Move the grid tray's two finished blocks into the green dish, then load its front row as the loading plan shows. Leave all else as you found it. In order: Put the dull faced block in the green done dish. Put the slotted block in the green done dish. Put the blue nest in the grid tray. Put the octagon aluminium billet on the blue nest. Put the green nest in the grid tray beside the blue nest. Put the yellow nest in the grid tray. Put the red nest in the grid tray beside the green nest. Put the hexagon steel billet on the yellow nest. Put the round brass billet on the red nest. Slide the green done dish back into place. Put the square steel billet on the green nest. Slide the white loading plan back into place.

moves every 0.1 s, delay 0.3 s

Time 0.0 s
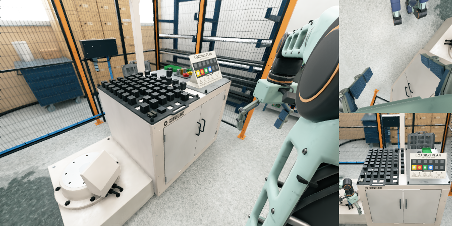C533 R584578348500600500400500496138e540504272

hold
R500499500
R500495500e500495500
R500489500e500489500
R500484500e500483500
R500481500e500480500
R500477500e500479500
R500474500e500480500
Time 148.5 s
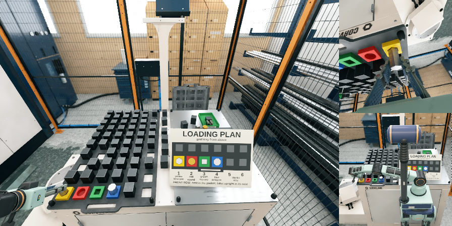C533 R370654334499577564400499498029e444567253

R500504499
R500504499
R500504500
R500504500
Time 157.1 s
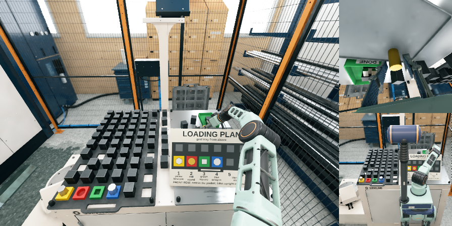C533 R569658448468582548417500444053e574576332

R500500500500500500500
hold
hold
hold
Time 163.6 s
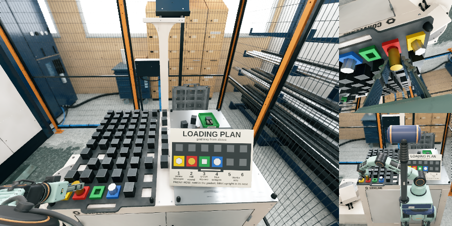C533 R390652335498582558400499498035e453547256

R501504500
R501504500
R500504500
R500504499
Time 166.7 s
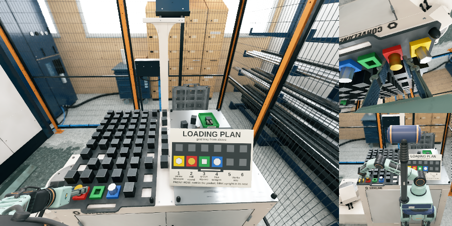C533 R390660334498581558400499498046e451551255

R502477501
R509478508
R518482516500500500494
R527486525
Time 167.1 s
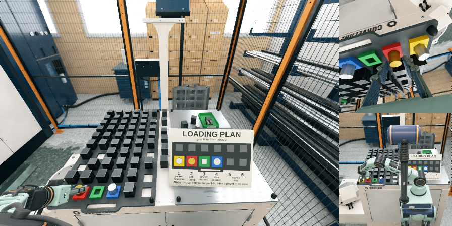C533 R390656334498581558400499498046e452548255

R534490531499500500500
R538494535497500500500
R540496536495500500500
R540497535494500499500
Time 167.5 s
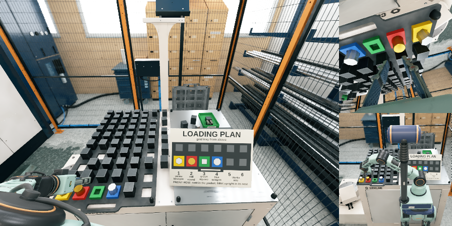C533 R398647341497581558400498498041e457540257

R539497535494500499500
R539498535494500499500
R539499535495500500500
R540500535495500500500
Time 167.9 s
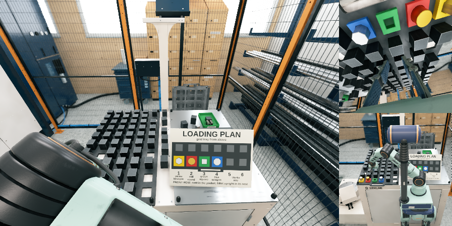C533 R415645357498585553400499498040e465532270

R540500535496500500500
R540499536497500500500
R539500535497499500500
R539501535498499500500
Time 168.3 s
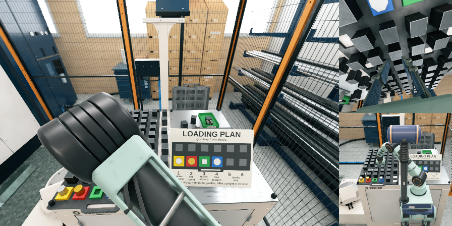C533 R433645372498589546400499498040e475528285

R540501535498500500500
R540500535498500500500
R541500535
R541500534500499500500
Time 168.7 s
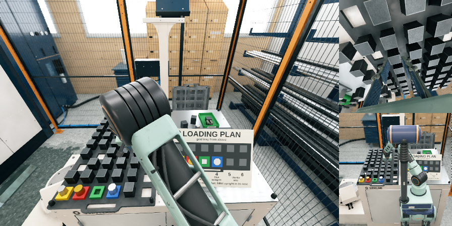C533 R451645388498591542400499497040e486527298

R541500534
R541500534
R542500533
R542499532501500500500
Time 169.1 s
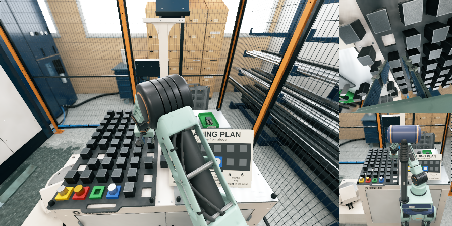C533 R469645403498591541400499496040e498529309

R543499532502499500500
R543500531
R544499531502500500500
R544499529
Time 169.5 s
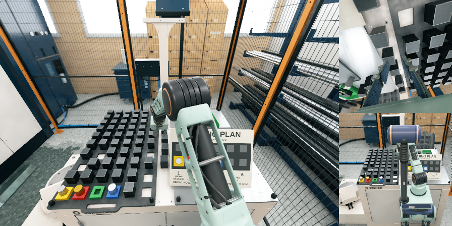C533 R488645417498591541400500496040e509533319

R545499528
R547498527500499500500
R547498525499499500500
R548498523
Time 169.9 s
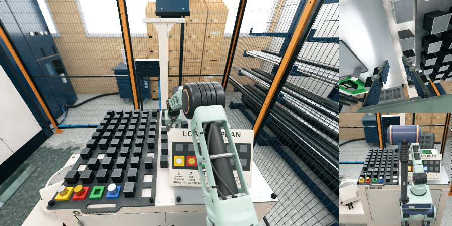C533 R507644431498591542400500495040e521538326

R549498522500500500500
R548499521499500500500
R546501520
R539504518
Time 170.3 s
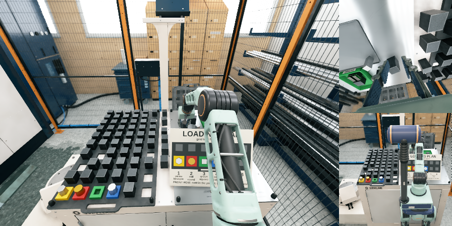C533 R528644442498591541400500494040e534546332

R530506514
R517507508
R507507503
R502504501
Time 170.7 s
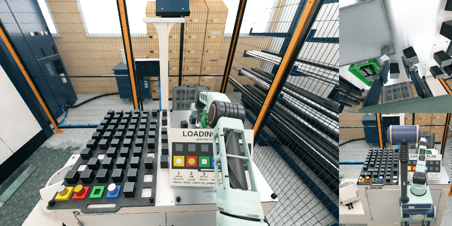C533 R548644450497592540400500494040e544559337

hold
hold
hold
B500498500
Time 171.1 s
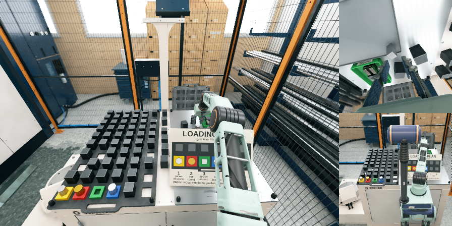C533 R553647452497592540400500494040e547564339

B500493500
B500486500
B499479500
B499474500
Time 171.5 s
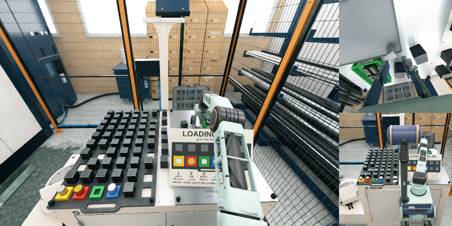C533 R553646452498591540400500494040e546564339

B499470500
B499468500
B499467500
B499468500
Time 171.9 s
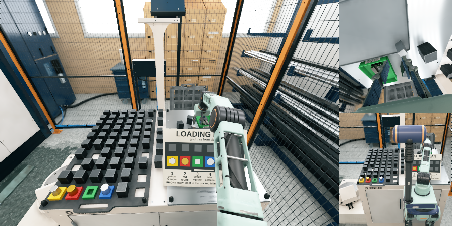C533 R553646452498591540400500494040e545564339

B499470500
B499474500
B499478500
B500484500
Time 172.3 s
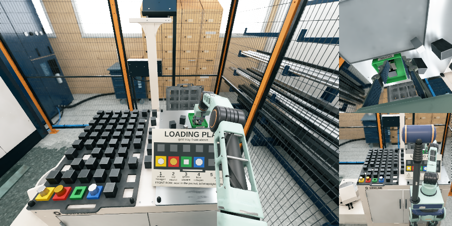C533 R553647452498591540400500494040e545564339

B500491500
hold
hold
hold
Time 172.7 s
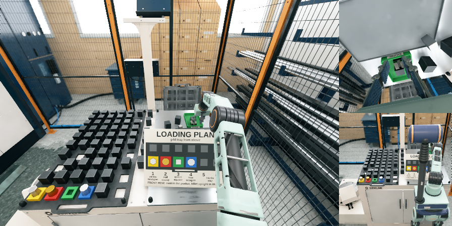C533 R553647452498591540400500494040e546564339

hold
hold
hold
R500503498
R500507496
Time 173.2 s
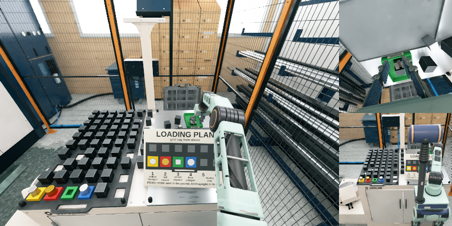C533 R553647452498591540400500494040e546564339

R501513496
R502519498
R501522504
R500522510
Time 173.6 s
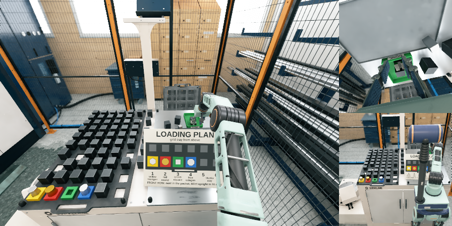C533 R553649451498591540400500494040e547563339

R499521511501499500500
R499519508503499500500
R499511510506500500500
R499505514508501501500
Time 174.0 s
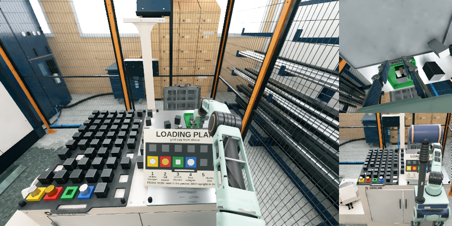C533 R553658454498592540400500494040e547570341

R499503516508500501500
R499503519509500501500
R499503521509500500500
R498503520509500500500
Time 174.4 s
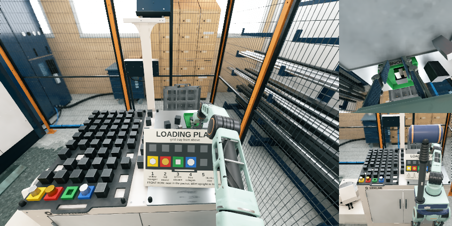C533 R553662459497588548400500494040e547575342

R498503520509500501500
R498503520509500501500
R498503517507500500500
R499502512505501500500
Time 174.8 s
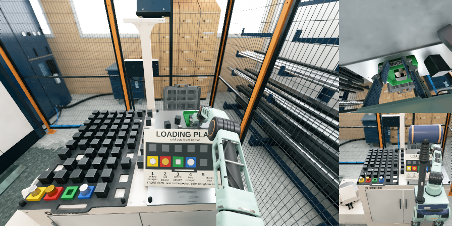C533 R553663466496581559400500493040e548577342

R499502504
R499501498501500500500
R500501497
hold
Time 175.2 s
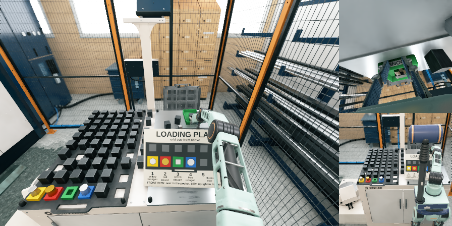C533 R552663471496575566400500494040e549581343

hold
hold
R499495500
R498489499
R495481496
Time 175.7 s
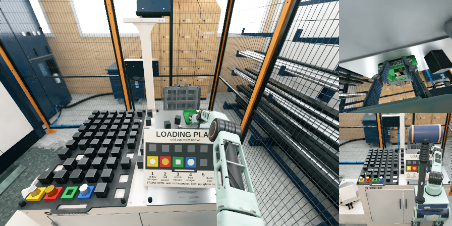C533 R552664470496574567400500494040e549579342

R490476493499499500500
R483476490495495499500
R478481486492491498500
R476485485490488498500
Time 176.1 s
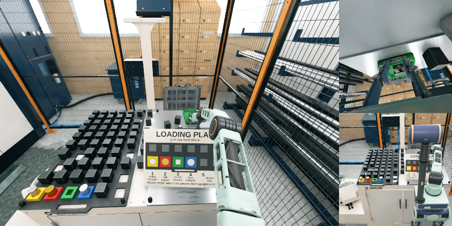C533 R551659469496574567400500494040e549574341

R476487485490486498500
R477488486490485497500
R476489485490486497500
R472489483490487498500
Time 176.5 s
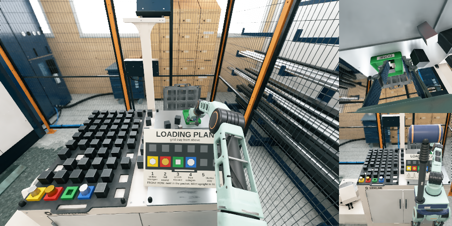C533 R542650464490581558402501482040e547567340

R471489482492489498500
R473493484495493499500
R478498487
R486505491
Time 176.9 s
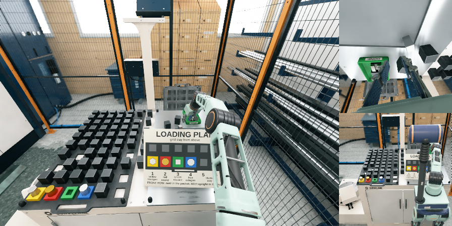C533 R531645457483589543408501462040e543567340

R494508496
hold
R500502500
hold
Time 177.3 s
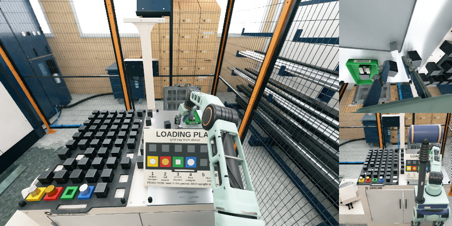C533 R522644451482591538410500456040e540562339

hold
R500504500500499500500
R501509501500497500500
R501516501500497500500
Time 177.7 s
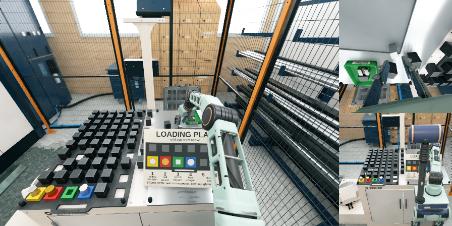C533 R521646451482591538410500456040e540562339

R500521500500497500500
R499521500
R500518500
R500513500
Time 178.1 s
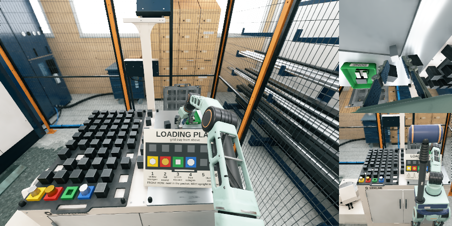C533 R521651451480591537412500453040e541565340

R500509500
R500505500
hold
hold
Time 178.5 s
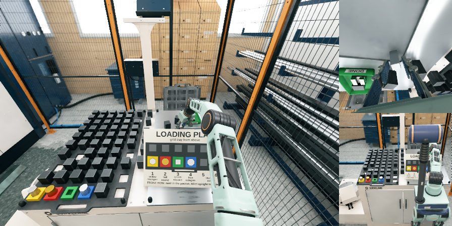C533 R521658451480591537412500452040e541569341

R500499500500500500475
hold
hold
hold
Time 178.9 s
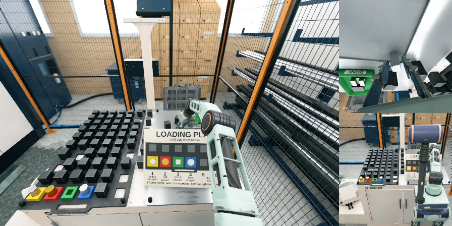C533 R521659451480591537412500452040e541570341

hold
hold
hold
hold
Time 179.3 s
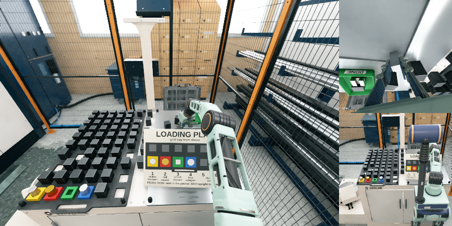C533 R521659451480591537412500452025e541570341

R500495500
R499488500
R496475498
R491467493
R482462485500501500500
R474462479500502500500
R469465475500502500500
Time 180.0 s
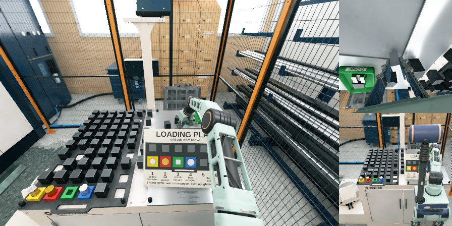C533 R521654451480591537412500452025e541566340

R466470472499502500500
R464473471499503500500
R463475470499504500500
R462479470499504500500
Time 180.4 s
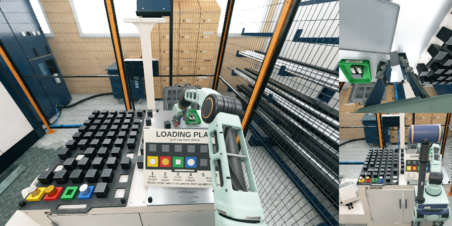C533 R510638443481590538411501454025e537548333

R461482469500503500500
R461486468500503500500
R461489468499504500500
R459492467499505500500
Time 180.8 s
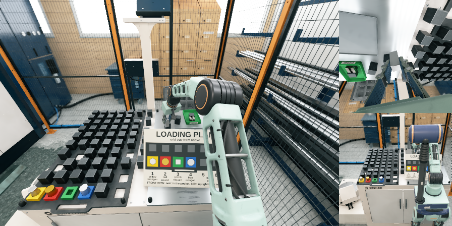C533 R494627430483591539409500459025e528534323

R458495466500505500500
R459497466500504500500
R459498466499504500500
R459501467499505499500
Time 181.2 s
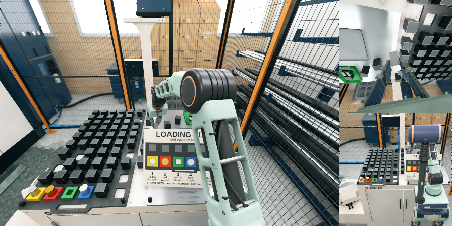C533 R476623416485591539406500465025e517525313

R459503467500505499500
R460504466500505500500
R460504466500505500500
R460505467500505500500
